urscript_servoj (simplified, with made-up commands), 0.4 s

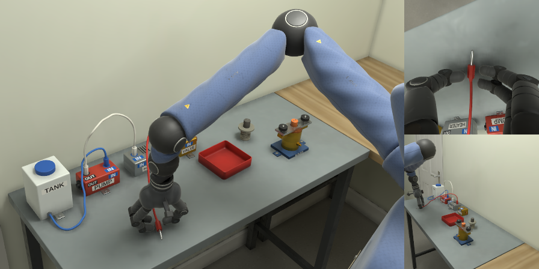R joints 110 13 -115 110 -71 3 122, 709 26 17, 16 -9 -98, 47 88 0, 25, tips 0 -25 159, 15 24 160, -15 23 160. Torso joints 605. Base. Camera -104 751 1072, 56 -61 -56, -70 -71 6
servoj([1.9262, 0.2336, -2.0029, 1.9114, -1.2351, 0.0500, 2.1241])
rq_move(213)
set_thumb([0.000, -0.025, 0.159])
set_index([0.015, 0.024, 0.160])
set_middle([-0.015, 0.023, 0.160])
set_torso([0.605])
set_base([0.000, 0.000, 0.0000])

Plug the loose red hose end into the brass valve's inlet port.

servoj([1.9190, 0.2345, -2.0069, 1.9061, -1.2318, 0.0427, 2.1184])
rq_move(212)
set_thumb([0.000, -0.024, 0.159])
set_base([0.000, 0.000, -0.0002])
